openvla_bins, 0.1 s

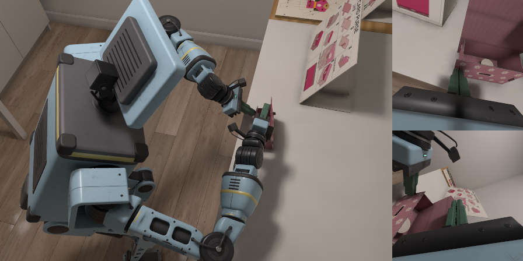R 238 -77 1353, 34 -78 53, 5 -55 -84, 1. L 208 -69 1501, 76 42 49, -13 85 -52, 1. Base. Camera 2050, -8 -55 -83

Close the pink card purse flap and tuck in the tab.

128 129 129 123 151 113 0 128 128 128 128 128 128 0 128 128 128
